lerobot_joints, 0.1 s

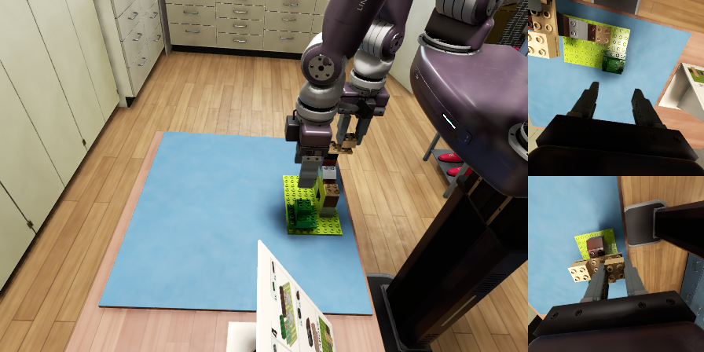R joints -34 27 23 130 -3 0 -53, 271 -50 1069, 1 0 -100, -100 -1 -1, 30. L joints -19 36 14 114 0 16 20, 386 74 1074, -1 0 -100, -2 100 0, 60. Torso joints 922. Base. Camera 495 541 1495, -5 -72 -69, -100 0 7
{"right_j1.pos": -33.6, "right_j2.pos": 26.9, "right_j3.pos": 22.7, "right_j4.pos": 130.4, "right_j5.pos": -3.4, "right_j6.pos": -0.5, "right_j7.pos": -53.3, "right_grip.pos": 32, "left_j1.pos": -19.5, "left_j2.pos": 36.4, "left_j3.pos": 13.6, "left_j4.pos": 114.0, "left_j5.pos": -0.1, "left_j6.pos": 16.4, "left_j7.pos": 20.5, "left_grip.pos": 63, "t1.pos": 921.9, "forward.pos": 0.0, "left.pos": 0.0, "turn_left.pos": 0.0}

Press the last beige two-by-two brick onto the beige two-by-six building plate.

{"right_j1.pos": -33.4, "right_j2.pos": 25.9, "right_j3.pos": 24.1, "right_j4.pos": 129.6, "right_j5.pos": -3.6, "right_j6.pos": 0.0, "right_j7.pos": -53.5, "right_grip.pos": 0, "left_j1.pos": -19.5, "left_j2.pos": 36.8, "left_j3.pos": 12.4, "left_j4.pos": 114.7, "left_j5.pos": 0.0, "left_j6.pos": 16.4, "left_j7.pos": 20.5, "left_grip.pos": 63, "t1.pos": 920.3, "forward.pos": -0.1, "left.pos": -0.1, "turn_left.pos": 0.0}
